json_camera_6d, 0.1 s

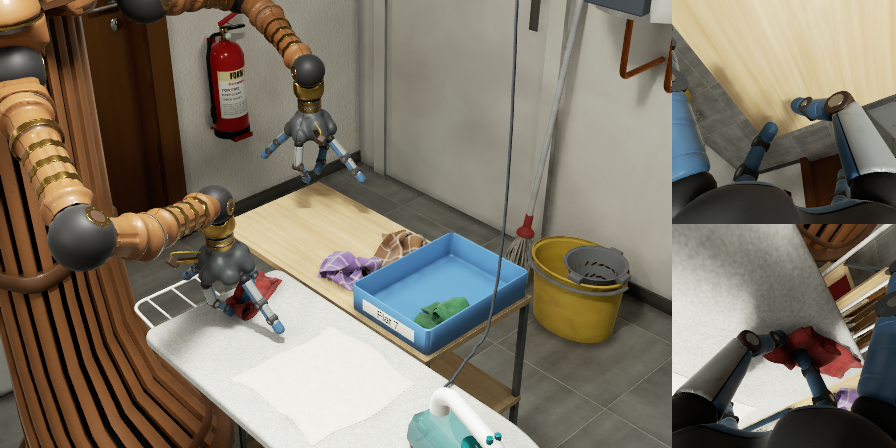R -229 183 2072, 7 79 61, 65 -49 58, 23, tips 0 -8 179, 146 0 158, 0 35 180, -146 0 157. L -62 -135 2442, 2 85 52, -50 46 -74, 34, tips 0 27 179, 146 0 157, 0 -27 179, -146 0 158. Base. Camera 2124, -2 -86 -52
{"right": {"position": [-0.229, 0.183, 2.072], "rotation": [-0.756, -0.355, 0.550, 0.651, -0.495, 0.575], "gripper": 0.023, "thumb": [0.000, -0.008, 0.179], "index": [0.146, 0.000, 0.158], "middle": [0.000, 0.035, 0.180], "ring": [-0.146, 0.000, 0.157]}, "left": {"position": [-0.062, -0.135, 2.442], "rotation": [0.868, 0.242, -0.434, -0.496, 0.460, -0.737], "gripper": 0.034, "thumb": [0.000, 0.027, 0.179], "index": [0.146, 0.000, 0.157], "middle": [0.000, -0.027, 0.179], "ring": [-0.146, 0.000, 0.158]}, "base": [0.000, 0.000, 0.000]}

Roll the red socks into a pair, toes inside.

{"right": {"position": [-0.231, 0.189, 2.073], "rotation": [-0.755, -0.357, 0.551, 0.654, -0.475, 0.589], "gripper": 0.006, "thumb": [0.000, -0.002, 0.180], "index": [0.146, 0.000, 0.158], "middle": [0.000, 0.032, 0.179], "ring": [-0.145, 0.000, 0.158]}, "left": {"position": [-0.062, -0.135, 2.442], "rotation": [0.868, 0.242, -0.434, -0.496, 0.461, -0.736], "gripper": 0.034, "thumb": [0.000, 0.027, 0.179], "index": [0.146, 0.000, 0.157], "middle": [0.000, -0.027, 0.179], "ring": [-0.146, 0.000, 0.157]}, "base": [0.000, 0.000, 0.000]}
